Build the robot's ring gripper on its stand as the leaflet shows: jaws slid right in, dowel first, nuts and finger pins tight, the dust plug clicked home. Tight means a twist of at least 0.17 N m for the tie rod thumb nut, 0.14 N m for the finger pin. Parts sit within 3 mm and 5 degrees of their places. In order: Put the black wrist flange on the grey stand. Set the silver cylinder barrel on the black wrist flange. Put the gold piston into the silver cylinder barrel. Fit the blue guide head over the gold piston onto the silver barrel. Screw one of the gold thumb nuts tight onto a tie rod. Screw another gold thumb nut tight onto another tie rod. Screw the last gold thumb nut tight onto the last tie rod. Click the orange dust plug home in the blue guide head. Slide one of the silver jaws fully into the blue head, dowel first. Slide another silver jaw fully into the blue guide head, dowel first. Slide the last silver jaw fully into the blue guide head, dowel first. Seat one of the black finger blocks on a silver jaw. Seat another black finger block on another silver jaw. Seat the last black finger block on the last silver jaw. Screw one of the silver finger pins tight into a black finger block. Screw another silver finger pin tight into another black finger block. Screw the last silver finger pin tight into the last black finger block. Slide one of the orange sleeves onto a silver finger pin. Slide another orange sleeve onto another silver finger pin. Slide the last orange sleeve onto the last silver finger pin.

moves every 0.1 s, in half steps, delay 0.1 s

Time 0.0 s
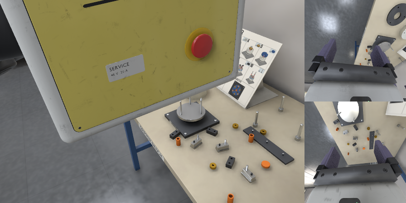C535 R539594445500600500590500544094e618539427 L441601460500600500590500544094e389560397

hold
R500498500 L500498500
Re501504502 Le498506501
Re501510502 Le498512504
Re502514503 Le496518505
R500500500e502514503 Le496516505
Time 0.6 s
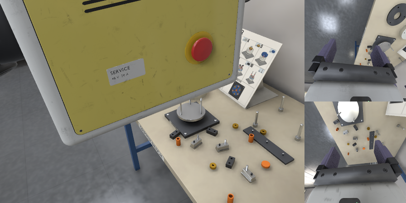C535 R539594445500600500590500544094e618540427 L441601459500600500590500544094e388562397

Re501512502 L500500500e498514504
hold
hold
hold
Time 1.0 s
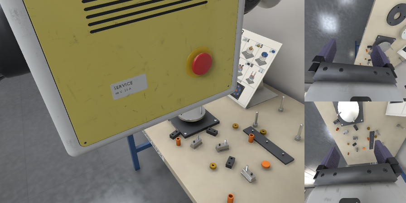C535 R539594444500600500590500544094e619542427 L441601459500600500590500544094e388564398

B500500498
R500502500 B502500494
B504500487
B506500480
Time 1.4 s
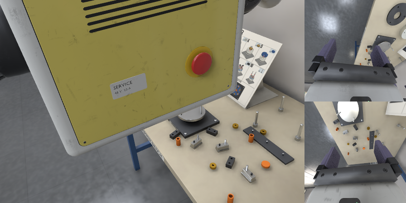C535 R540594444500600500590500544094e619542427 L442601460500600500590500544094e388564399

B508500472
B510500465
B512501458
B514502452
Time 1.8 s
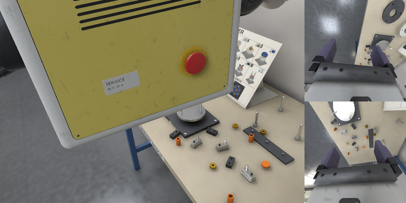C535 R546595443500600500593500537094e624542420 L450601466500600500593500537094e391564410

B516502446
B519502441
L501500501 B521504436
B523506431
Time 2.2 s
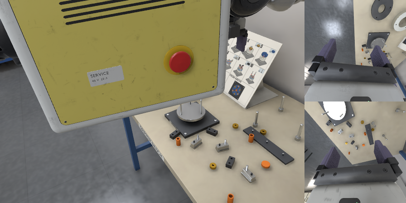C535 R557595440500600500597500522094e631542404 L465601477500600500598500522094e399564430

B524507426
B526509422
B527511419
B528513417
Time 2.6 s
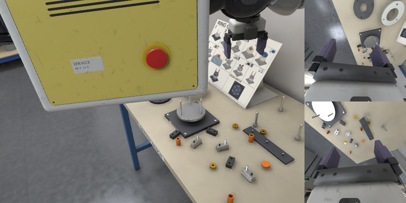C535 R569594433500600500600500501094e634542383 L488601488500600500600500501094e413564456

B528515415
B527518413
B527520411
B526521411
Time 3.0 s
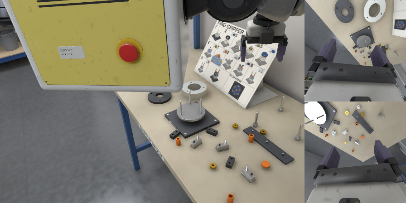C535 R578594421500600500597500477094e629542357 L513601495500600500597500477094e433564482

B525523412
B522524413
B520525414
B518525417
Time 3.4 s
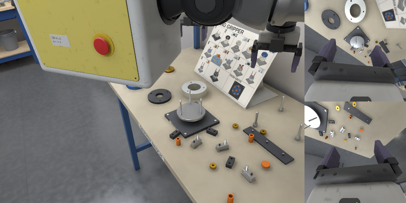C535 R581594407500600500588500453094e613542332 L536601495500600500588500453094e456564502

B516525419
B513524422
B511523426
B509522431
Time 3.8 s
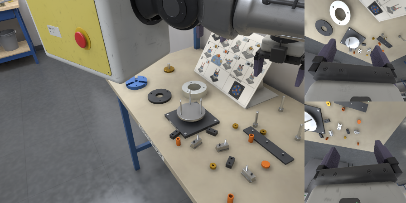C535 R578594391500600500575500434094e591542311 L555601488500600500575500433094e478564514

B507521435
B505519440
B504516446
B503514452
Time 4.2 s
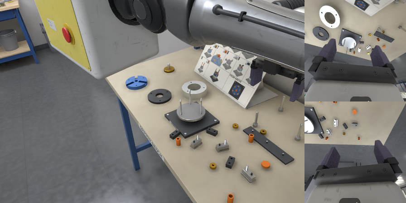C535 R570595378500600500561500421094e569542297 L566601477500600500561500420094e496564517

B502512459
B501510466
B501508472
B501506479
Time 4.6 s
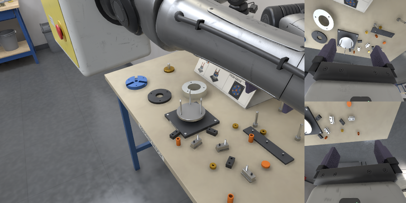C535 R564595370500600500551500414094e552542289 L572601468500600500550500414094e507564517

B500504486
hold
hold
hold
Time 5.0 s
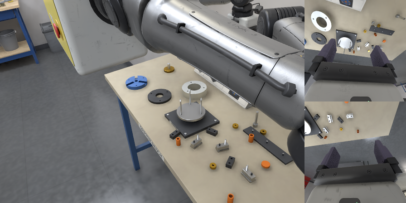C535 R561595367500600500547500411094e546542287 L574601465500600500546500411094e511564516

hold
hold
E505500
E523498
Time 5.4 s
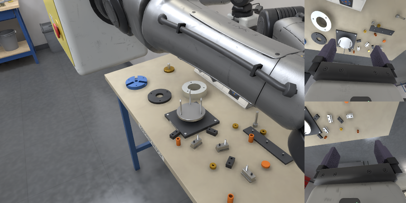C535 R561595367500600500547500412094e546542287 L574601465500600500546500411094e511564517

E553495
E588492
E618489
E639487
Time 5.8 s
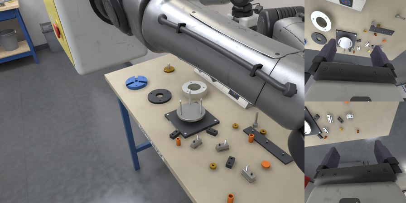C535 R561595367500600500547500412094e546542287 L574601465500600500546500411094e511564517

E646487
E640487
E621489
E591492
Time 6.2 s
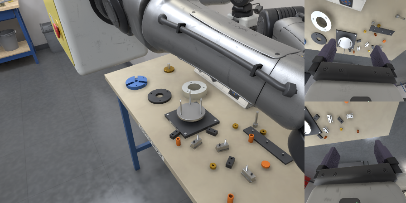C535 R561595367500600500547500412094e546542287 L574601465500600500546500411094e511564517

E554495
hold
hold
hold
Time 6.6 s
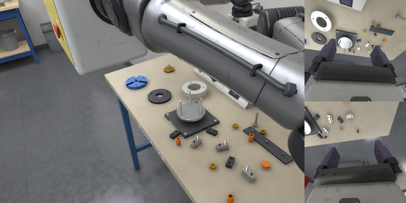C535 R561595367500600500547500412094e546542287 L574601465500600500546500411094e511564517

hold
hold
hold
L486508509500500500464
L470518518
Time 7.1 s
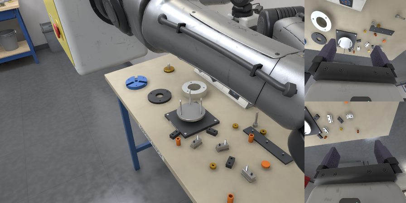C535 R562594367500600500547500412094e546542287 L574601465500600500546500411094e511564517

L449530532500502500500
L437538539500504500500
L426546547
L420548549500504500500
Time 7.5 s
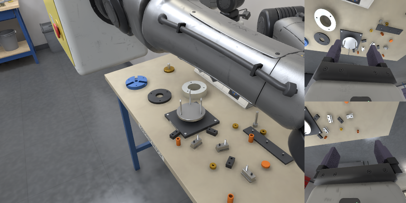C535 R562594367500600500547500412094e546542287 L563608472500600500545500411066e503568524

L419548550
L419548550500504500500
L419548550e419510548
L419548550499502502500e418504545
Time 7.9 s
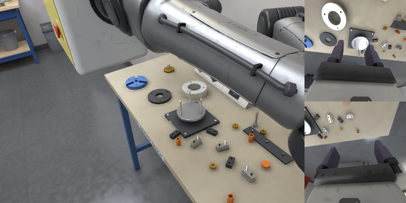C535 R562594367500600500547500412094e546542287 L546618482501600500543500410058e487573535

L419548550499504502500
L419548550
L420548549502502501500
L420548549502504501500
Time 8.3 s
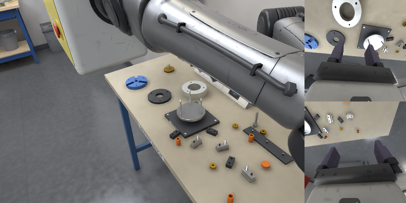C535 R561595367500600500547500412094e546542287 L529627493500600500541500409058e469574544

L419548550500504500500
L419548552
L419548550500502500500
L420548549500504500500
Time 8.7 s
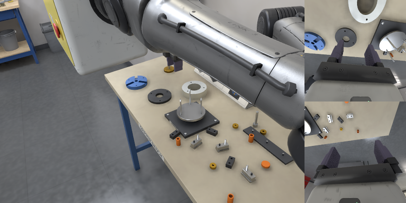C535 R561595367500600500547500412094e546542287 L512638503500600500539500408058e450573549

L421546547500504500500e431472516
L424544546
L438540542500502500500
L449538532500502500500
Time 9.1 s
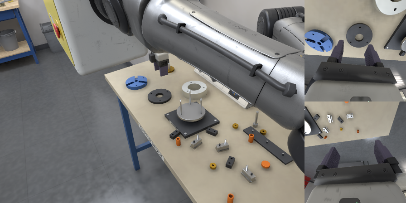C535 R561595367500600500547500412094e546542287 L497647513500600500537500407058e435568552

L470534518
L487530507
L497518501
hold
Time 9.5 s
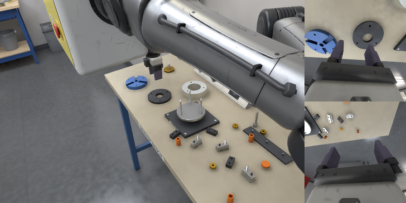C535 R561595367500600500547500412094e546542287 L491654516500600500536500407058e430567552

hold
hold
L501516494500502500500
L500532491
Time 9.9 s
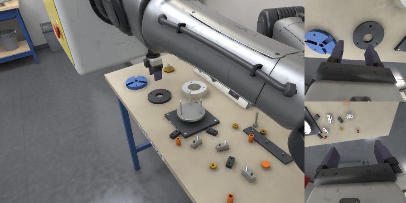C535 R562595367500600500547500412094e546542287 L491654516500600500536500407058e430567552

L498546486500504500500
L498550486500504500500
L498552486500504500500
L499550484500504500500
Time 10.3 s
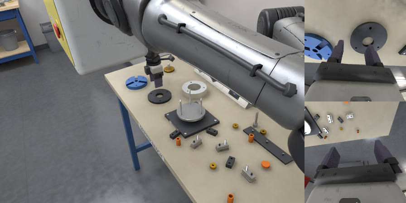C535 R561595367500600500547500412094e546542287 L491664514500600500533500406058e432572550

L499542488
L498532490500502500500
L500516496500502500500
L499506497
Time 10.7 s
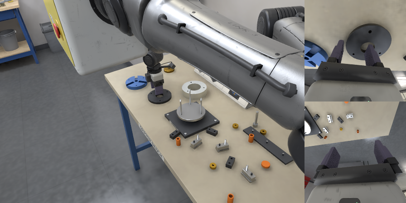C535 R562594367500600500547500412094e546542287 L491672511500600500532500405058e434578546

hold
hold
L499502502
L499506502
L497508501
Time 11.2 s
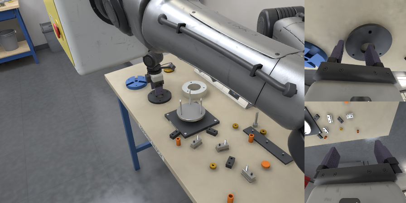C535 R562595367500600500547500412094e546542287 L490673511500600500531500405058e434578546

L498508499
L500508500
L500512500
L500500500
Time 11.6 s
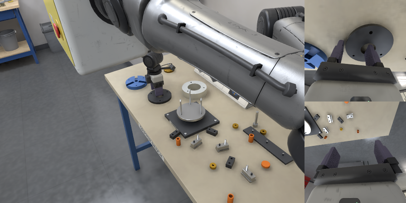C535 R561595367500600500547500412094e546542287 L490673511500600499531499405058e434579546

hold
hold
hold
hold
hold
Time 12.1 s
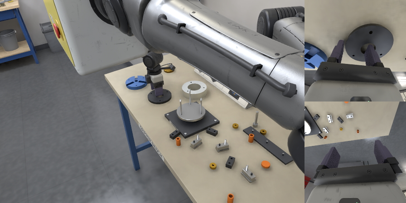C535 R561595367500600500547500412094e546542287 L490673511500600500531500405058e434579546

L500496500
L502494501
L502494501501498498500
hold
hold
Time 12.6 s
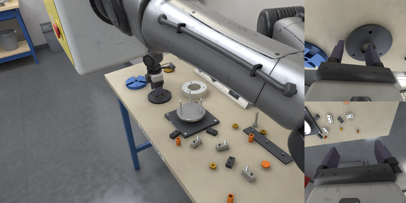C535 R562594367500600500547500412094e546542287 L491672511500600500532500405058e434578546

hold
hold
L500504500499500502500
L498510499
L501512498499502502500
